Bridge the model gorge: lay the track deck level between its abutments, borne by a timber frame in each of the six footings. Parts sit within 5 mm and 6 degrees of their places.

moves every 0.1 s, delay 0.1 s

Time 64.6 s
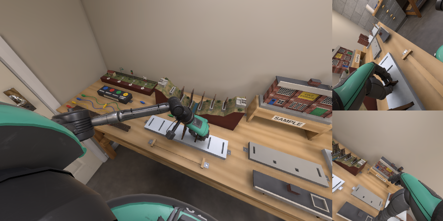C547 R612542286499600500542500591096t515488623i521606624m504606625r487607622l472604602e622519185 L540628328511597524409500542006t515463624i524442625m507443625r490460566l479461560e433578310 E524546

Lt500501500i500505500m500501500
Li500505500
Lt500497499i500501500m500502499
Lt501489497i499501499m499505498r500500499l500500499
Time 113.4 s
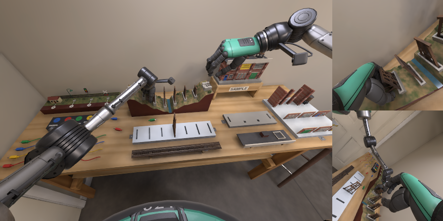C547 R547558351465591523406466492018t515531624i524564625m506563625r490540566l479539559e623540271 L484617385490599498508499400024t515480625i515427626m506457574r490460566l479461559e443571290 E494546

Lt500496499i500504499
Lt500496499i500506499m500500497r500500497l500500498
hold
Lt501494499i501507499m500500497r500500497l500500497
Lm500500497r500500497
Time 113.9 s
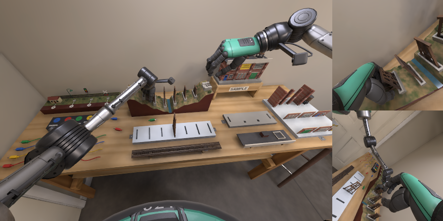C547 R547558351465591523406466492018t515531624i524564625m506563625r490540566l479539559e623540271 L484617385490599498508499400019t515478624i515430626m506457572r490460564l479461558e443571290 E494546

Lm500500497l500500498
Lm500500497r500499498l500499498
Lt500493499r500499498
Lm500499498l500499498
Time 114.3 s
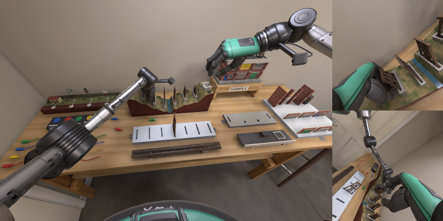C547 R547558351465591523406466492018t515531624i524564625m506563625r490540566l479539559e623540271 L484617385490599498508499400019t515478624i516431626m506456568r490459560l478460555e443571290 E494546

Lr499499498
hold
Li500507499m500500499
L500498500t501493499
L499495500r500499499
L498491500
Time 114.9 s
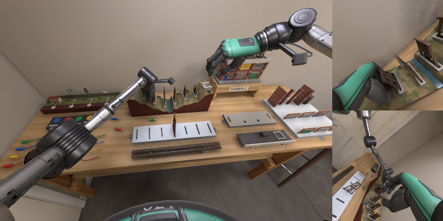C547 R547558351465591523406466492018t515531624i524564625m506563625r490540566l479539559e623540271 L484617386490599498508499400019t515477624i515431626m506456566r490459559l478459553e443571290 E494546

L498488499t500495499i501505498
L499486499t500496499i501504499m500500501r500500501l501500501
L499484500t500497499m500500502r500501502
L497480500t501493499i501507499
